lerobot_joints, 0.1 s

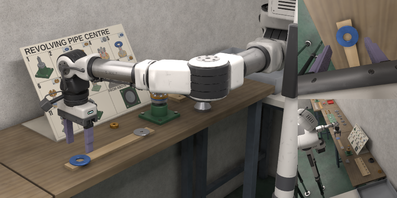R joints -99 91 93 88 88 87 101, 568 463 924, 0 0 -100, 100 0 0, 71. Torso joints 676. Base. Camera -402 1193 1524, 65 -67 -37, -72 -69 -2
{"j1.pos": -98.6, "j2.pos": 91.3, "j3.pos": 92.6, "j4.pos": 87.9, "j5.pos": 88.4, "j6.pos": 87.4, "j7.pos": 101.0, "grip.pos": 65, "t1.pos": 675.9, "forward.pos": 0.0, "left.pos": 0.0, "turn_left.pos": 0.0}

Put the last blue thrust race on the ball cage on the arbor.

{"j1.pos": -98.6, "j2.pos": 90.5, "j3.pos": 93.6, "j4.pos": 87.7, "j5.pos": 89.6, "j6.pos": 86.3, "j7.pos": 101.0, "grip.pos": 65, "t1.pos": 675.9, "forward.pos": -0.1, "left.pos": 0.1, "turn_left.pos": 0.0}
